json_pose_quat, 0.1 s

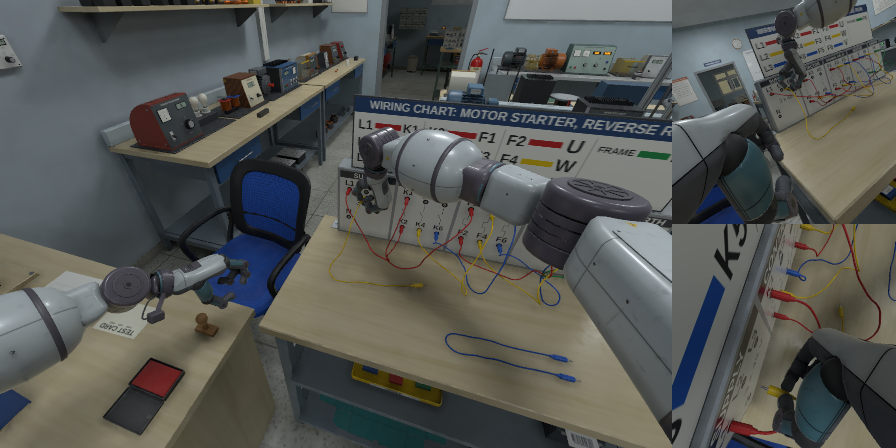R 947 -82 995, 49 53 -70, -31 -64 -70, 0, tips 24 43 133, 27 68 136, 9 56 78. L 649 256 918, 19 -45 -87, -74 52 -43, 13, tips 24 -35 133, 26 -82 136, 9 -55 93. Base. Head 0 38. Camera 162 0 1520, 79 0 -62, 0 -100 0
{"right": {"position": [0.947, -0.082, 0.995], "rotation": [0.347, -0.887, 0.247, -0.179], "gripper": 0.000, "thumb": [0.024, 0.043, 0.133], "index": [0.027, 0.068, 0.136], "middle": [0.009, 0.056, 0.078]}, "left": {"position": [0.649, 0.256, 0.918], "rotation": [0.011, 0.419, -0.873, 0.251], "gripper": 0.013, "thumb": [0.024, -0.035, 0.133], "index": [0.026, -0.082, 0.136], "middle": [0.009, -0.055, 0.093]}, "base": [0.000, 0.000, 0.000], "head": [-0.001, 0.663]}

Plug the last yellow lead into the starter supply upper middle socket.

{"right": {"position": [0.955, -0.085, 0.993], "rotation": [0.346, -0.886, 0.248, -0.184], "thumb": [0.027, 0.060, 0.124], "index": [0.031, 0.051, 0.125]}, "left": {"middle": [0.009, -0.055, 0.092]}}
